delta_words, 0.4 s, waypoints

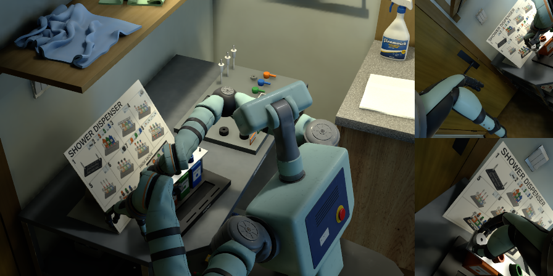R -187 1204 1296, 1 100 1, -76 0 65, 23, tips 13 23 105, 20 57 105, 6 59 105. L -199 1015 967, 0 100 0, 84 0 -55, 81, tips 13 10 103, 18 -89 104, 3 -90 105. Base. Camera 1329, -1 61 79, 100 2 0

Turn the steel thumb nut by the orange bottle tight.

R right 2 up 1 away 3 tipnear 1 ccw 50 open 5t500496500i500502500m500501501 L away 2 tipaway 0
